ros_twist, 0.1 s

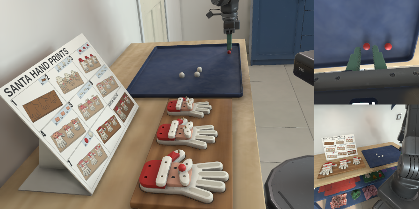R 265 -470 40, 0 0 -100, -41 -91 0, 24. Base. Camera 837 841 497, -14 -88 -46, -97 21 -10

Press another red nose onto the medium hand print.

twist: {linear: {x: 0.007, y: 0.000, z: -0.055}, angular: {x: 0.00, y: 0.00, z: 0.00}}
gripper: {position: 0.024}
cmd_vel: {linear: {x: 0.000, y: 0.000}, angular: {z: 0.00}}
